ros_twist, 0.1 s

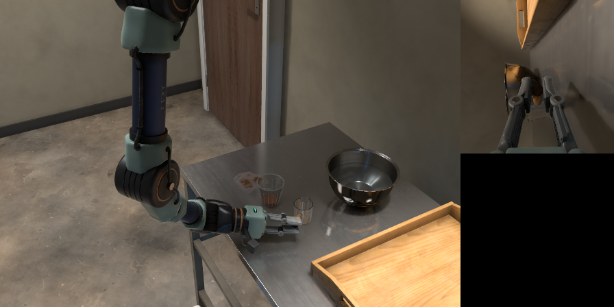R -72 -273 50, -48 -86 -19, 1 21 -98, 15. Base. Camera -741 319 896, 70 -43 -57, -54 -84 -3

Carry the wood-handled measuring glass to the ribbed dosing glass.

twist: {linear: {x: -0.004, y: 0.003, z: -0.002}, angular: {x: 0.00, y: 0.00, z: 0.00}}
gripper: {position: 0.000}
cmd_vel: {linear: {x: 0.000, y: 0.000}, angular: {z: 0.00}}
